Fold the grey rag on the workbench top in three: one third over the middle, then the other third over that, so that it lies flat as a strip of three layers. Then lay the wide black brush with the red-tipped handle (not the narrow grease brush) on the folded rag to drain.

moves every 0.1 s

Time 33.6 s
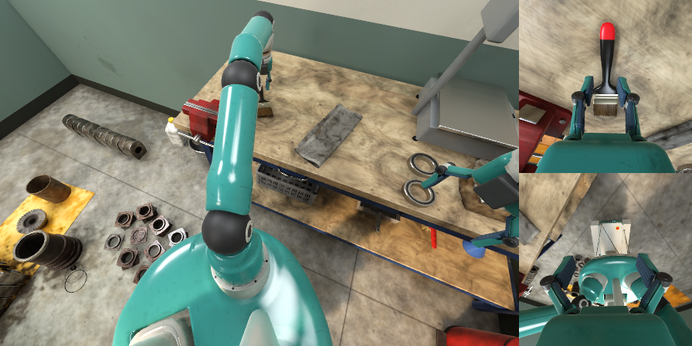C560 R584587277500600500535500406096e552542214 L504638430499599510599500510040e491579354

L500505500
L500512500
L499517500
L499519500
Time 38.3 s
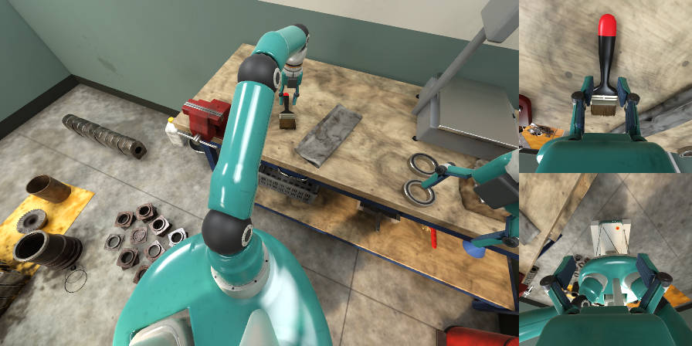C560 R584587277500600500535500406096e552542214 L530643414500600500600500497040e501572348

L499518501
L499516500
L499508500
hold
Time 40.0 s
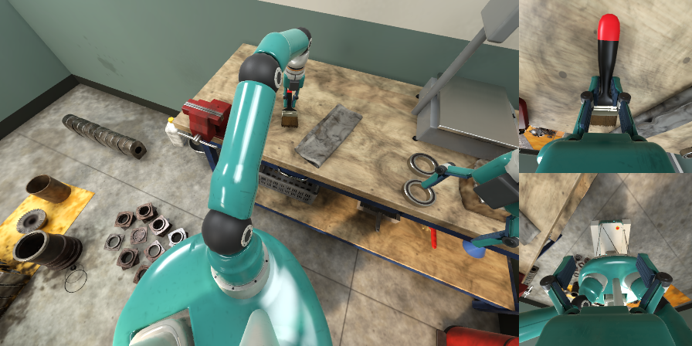C560 R584587277500600500535500406096e552542214 L534642411500600500600500494019e502571347

L529480476500514500500
L535489471499517500500
L538494469499519500500
L538495469500519500500
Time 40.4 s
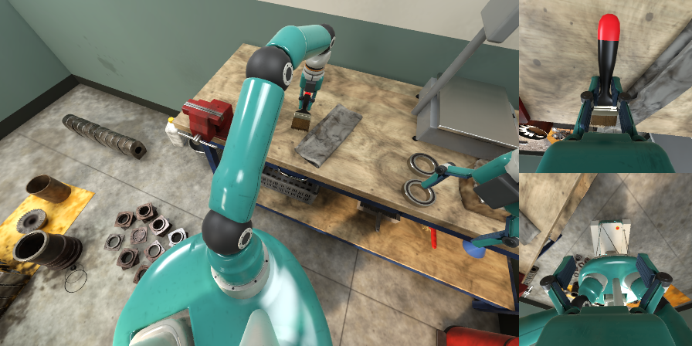C560 R584587277500600500535500406096e552542214 L548637400500600500596500471019e507565342

L537495469500519500500
L537496469500519500500
L537498469499519499500
L535501470499517499500
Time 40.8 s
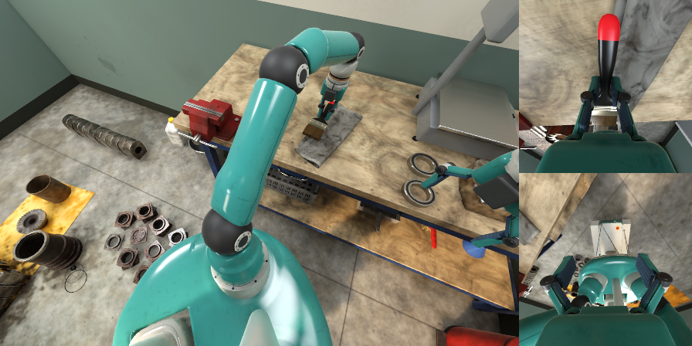C560 R584587277500600500535500406096e552542214 L564636386500600500583500445019e514562337

L526511478500513500500
L515520487500508500500
L506521495
L501515499
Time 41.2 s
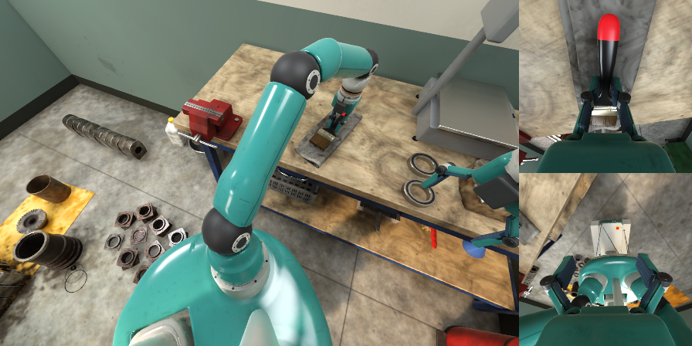C560 R584587277500600500535500406096e552542214 L572643380500600500575500434019e518564336

L499507500
hold
hold
hold
L499499500500500500521
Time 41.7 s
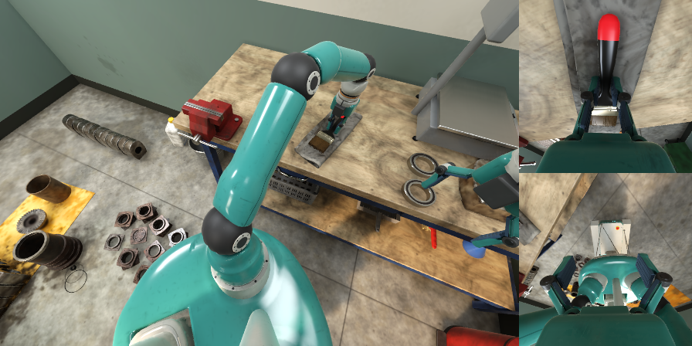C560 R584587277500600500535500406096e552542214 L572645380500600500576500435019e519565336

hold
hold
hold
hold
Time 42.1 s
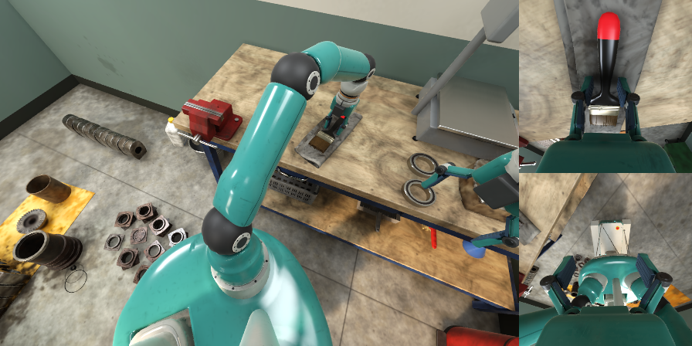C560 R584587277500600500535500406096e552542214 L571645380500600500576500435040e519565336

hold
L500493499
L500484499
L499471499
L498460497
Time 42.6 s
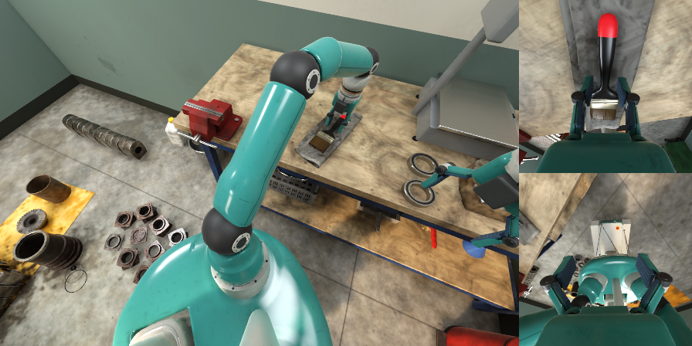C560 R584587277500600500535500406096e552542214 L571639380500600500576500435040e518563335

L496453493
L494453486
L493460484
L494471486
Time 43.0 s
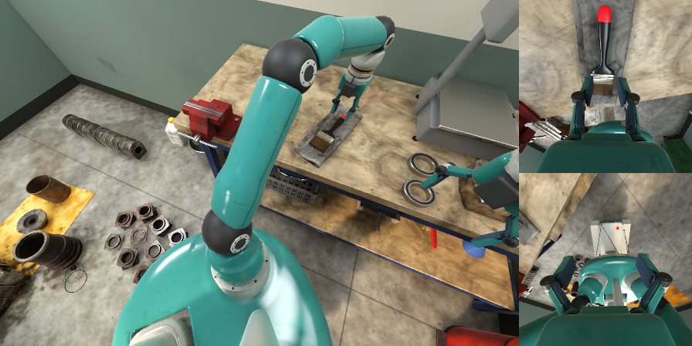C560 R584587277500600500535500406096e552542215 L570621375500600500576500434040e514555330

L496483492
L498492497
hold
hold
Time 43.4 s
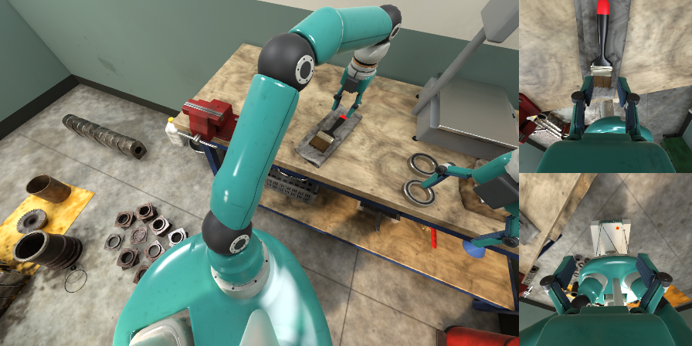C560 R584587277500600500535500406096e552542214 L569616373500600500576500435040e512553328

hold
hold
hold
hold
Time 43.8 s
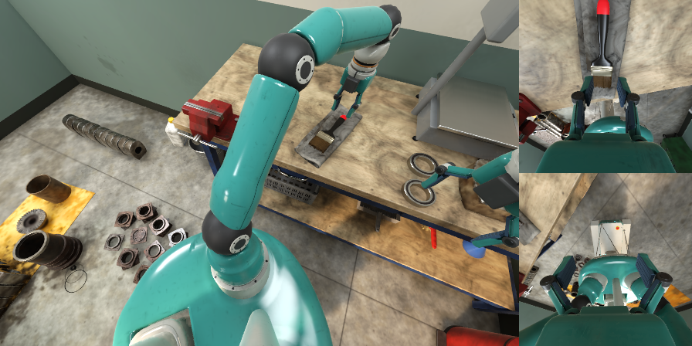C560 R584587277500600500535500406096e552542214 L569616373500600500576500435040e512553328

hold
hold
hold
hold
